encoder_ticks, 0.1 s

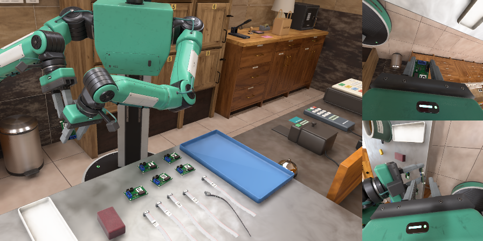R joints 60 43 -47 116 -118 89 -84, 609 -178 194, 45 27 -85, -50 -71 -49, 34. L joints 64 -8 -43 60 -115 99 98, 648 -158 135, -18 -45 -87, 72 -66 19, 39. Torso joints 587. Camera 1416 43 608, -88 13 -46, 10 99 9
2728,2541,1510,3371,707,3065,1096,34,2780,1952,1555,2729,742,3175,3166,39,587

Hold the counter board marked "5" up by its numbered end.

2720,2532,1498,3354,685,3052,1099,34,2780,1952,1554,2729,742,3175,3164,29,587
